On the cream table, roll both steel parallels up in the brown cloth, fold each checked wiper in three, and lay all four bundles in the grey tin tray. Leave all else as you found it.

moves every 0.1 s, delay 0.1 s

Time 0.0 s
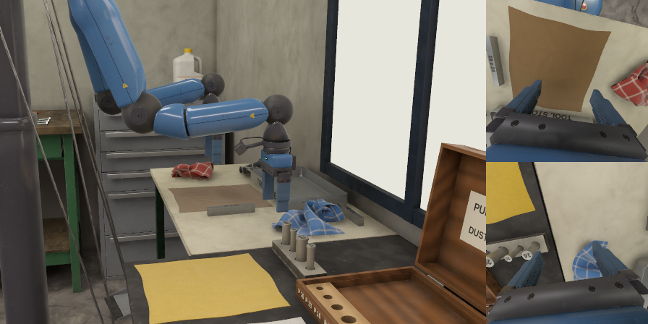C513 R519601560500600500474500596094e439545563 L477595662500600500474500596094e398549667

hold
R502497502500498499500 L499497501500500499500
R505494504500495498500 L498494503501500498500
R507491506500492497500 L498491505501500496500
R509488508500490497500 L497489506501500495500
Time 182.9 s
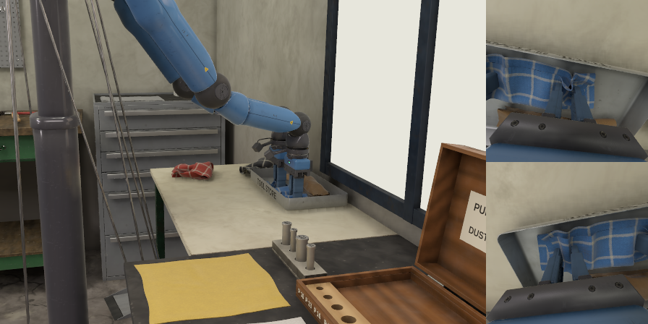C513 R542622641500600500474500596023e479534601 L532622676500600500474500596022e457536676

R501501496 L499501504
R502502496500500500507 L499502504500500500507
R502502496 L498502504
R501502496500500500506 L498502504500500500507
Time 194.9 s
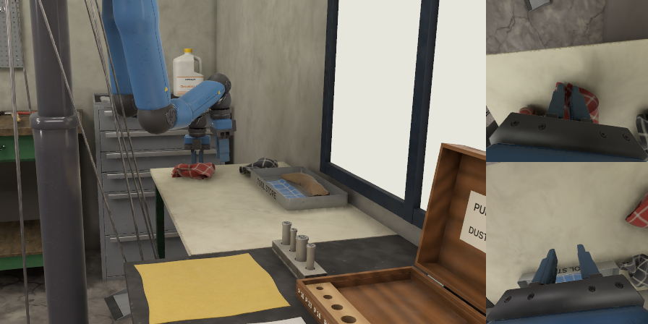C513 R485595659506600502473500596040e444550589 L460623737500600500600500499015e408552678

L501504499500500500492
L500504499
hold
hold
hold
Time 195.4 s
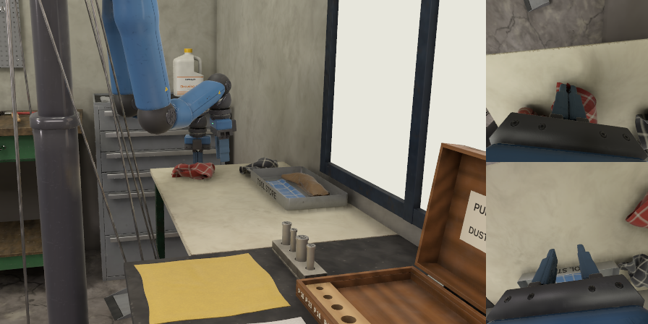C513 R485595659506600502473500596040e444550589 L460623737500600500600500499006e408552678

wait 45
L501503499
L501504499
L501504499499500500495
hold
hold
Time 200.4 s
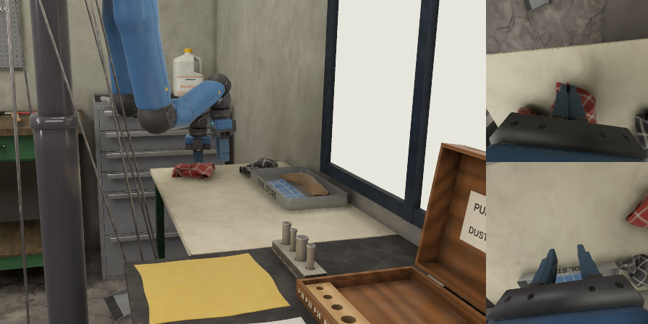C513 R485595659506600502473500596040e444550589 L461623737500600500600500499005e408552678

hold
hold
hold
R501500499501497500500 L501497499500499499500
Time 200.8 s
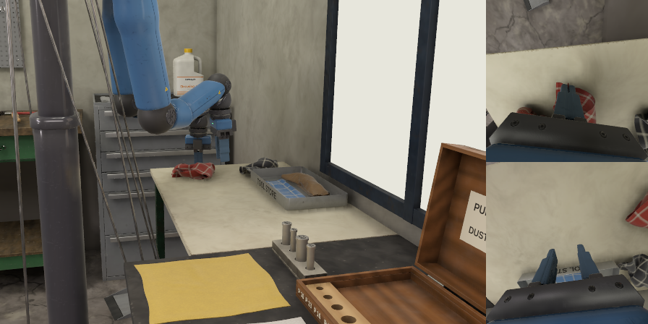C513 R485595659506600502473500596040e444550589 L461623737500600500600500499002e408552678

R502499497503494500500 L502490499
R503498494504492500500 L502482499501498498500
R503498493505490500500 L503477499501498498500
R502498492505488501500 L503473499501498497500
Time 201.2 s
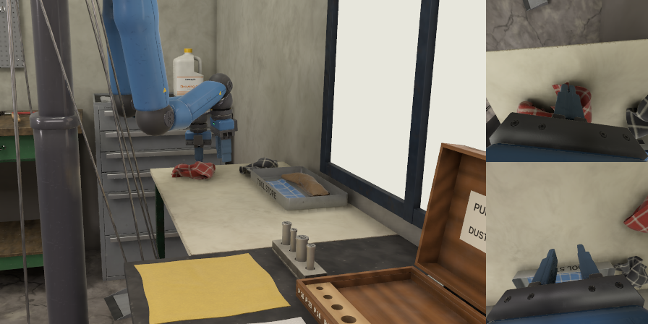C513 R486594658506600507464496593040e443551587 L462617737503600501600497501002e407552677

R503497491505487501500 L504471499500497497500
R503498491506486500500 L505471499500497497500
R504498492507485500500 L506470499501497497500
R504498492506485501500 L505470498501497497500
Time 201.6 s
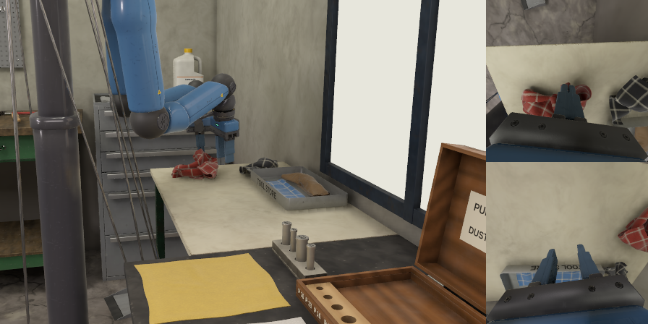C513 R487593654503599517445487583040e440551581 L464604737508600502600492505002e406552676

R503497492506486501500 L506471498501497496500
R503498491506487500500 L507472498501497495500
R504498492506487499500 L508473497501498495500
R504498493507487498500 L510473496501498495500
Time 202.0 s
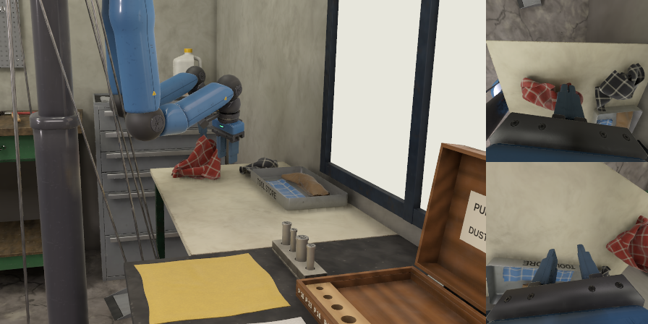C513 R489592650498596526429480567040e438552576 L467591736514599504599486509002e406552676

R505498493507487497500 L513473494501498494500
R506498493507487497500 L515473491501498493500
R507498493507487498500 L517472488501497492500
R507498493508487498500 L518472487501497491500
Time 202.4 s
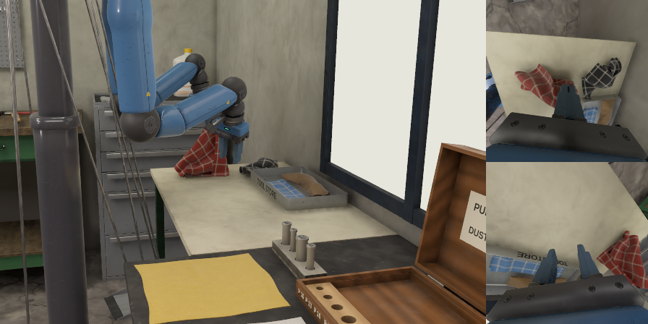C513 R491591647496593536416477549040e436552573 L473579732523597506596476512002e406552676

R507498494508487497500 L519473486501498492500
R506498494507487497500 L519474485502498492500
R506498494507487498500 L519475484502497492500
R506498494507488498500 L517478484501498493500
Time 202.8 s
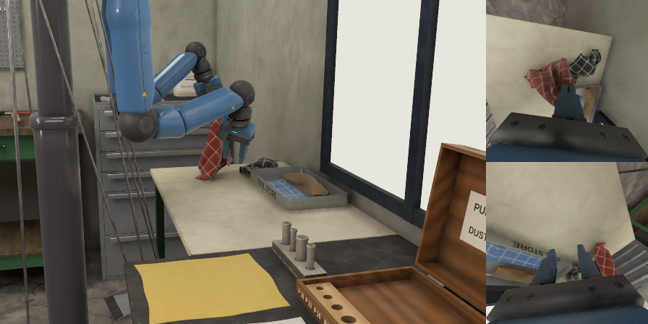C513 R494591644491589546407476528040e435552572 L481567725535593510592464515002e406552676

R506498495507488497500 L516479485501498494500
R506498495507488496500 L515481484500498495500
R506498495508489495500 L514483483500498495500
R505497496509489494500 L514485482500498495500
